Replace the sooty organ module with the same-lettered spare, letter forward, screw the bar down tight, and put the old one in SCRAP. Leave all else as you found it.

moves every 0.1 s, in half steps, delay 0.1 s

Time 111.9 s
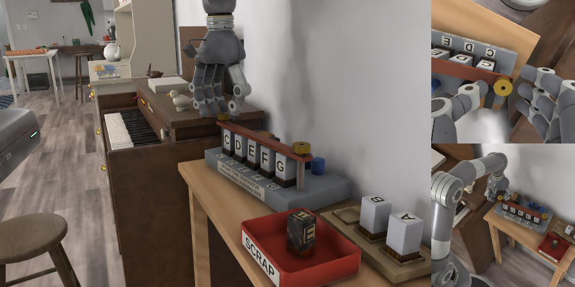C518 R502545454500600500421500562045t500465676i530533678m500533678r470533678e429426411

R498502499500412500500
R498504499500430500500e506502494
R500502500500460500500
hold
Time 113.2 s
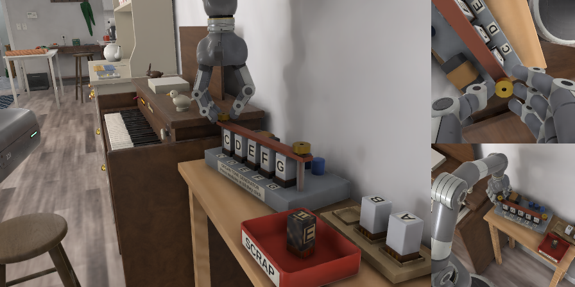C518 R503546454500600500401500514026t500476676i530521678m500525679r470521678e431427409

R501500498500520500500t500508496i500497498r500497498
R499500497500540500500t500509497i500495499m500492498r500495499
R499500497500568500500m500491498r500496499
R498498499500590500500
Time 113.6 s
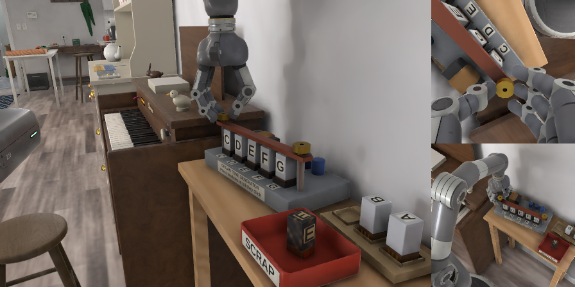C518 R503547454500600500407500536024t500478674i530519676m500526678r470518677e430427410

R498498499500600500500i500498500m500490498
R497500498500602500500r500499500
R497500498500602500500t500508498
R497500501500602500500r500499500
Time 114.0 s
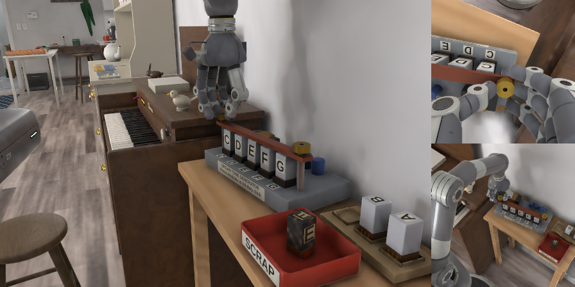C518 R503547453500600500458500591024t500479674i530517676m500526679r470516676e428426414

R497500501500602500500i500499500m500489497r500499500
R497500501500602500500
R497500501499600502500e487502527
R497500501499600502500
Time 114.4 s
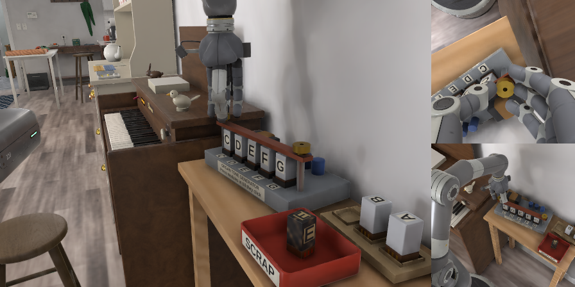C518 R502547453500600501534499594023t500479675i530516676m500525679r470515676e425426418

R499500502498602499500
R499500502498602499500
R499500502500602500500
R499500502500602500500
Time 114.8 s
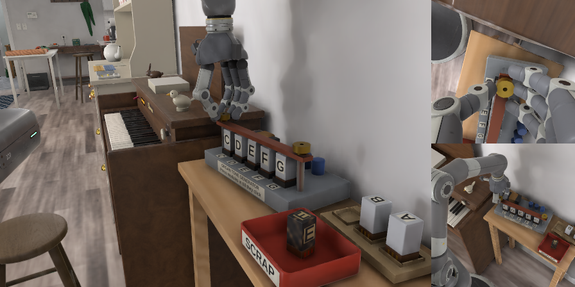C518 R502547454500600500590500543023t500479675i530516676m500525679r470515676e423427423

R499500502500600500500
R501500503500602500500
R501500503500602500500
R502500501500602500500
